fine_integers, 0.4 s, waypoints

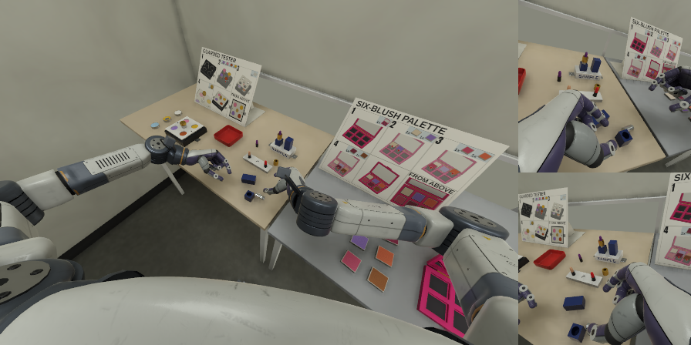R 444 18 138, 26 65 -71, 93 -38 0, 36, tips 15 11 124, 16 81 125, 6 44 75, -10 40 67, -22 39 59. L 474 191 106, -39 -72 -57, -88 48 0, 13, tips 15 -27 124, 15 -66 126, 7 -44 74, -10 -39 65, -22 -40 58. Base. Head 9 52. Camera 124 12 593, 61 9 -79, 15 -99 0
44395,1783,13769,-21310,-14337,-8738,3597,1511,1120,12442,1556,8050,12523,585,4383,7486,-973,3970,6660,-2156,3867,5923,47366,19059,10591,11467,-19331,5955,1288,1473,-2720,12374,1508,-6625,12574,658,-4392,7377,-989,-3933,6509,-2197,-4008,5791,0,0,0,1539,9077

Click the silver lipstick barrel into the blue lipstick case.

44150,1066,9654,-21321,-14332,-8744,1762,1516,2499,12449,1462,6921,12537,580,4314,7529,-955,3942,6645,-2143,3868,5917,48112,22174,12140,11443,-19322,5939,1320,1480,-2660,12375,1471,-6664,12578,654,-4316,7349,-990,-3948,6555,-2082,-3908,5936,-14,-9,1,1531,9075
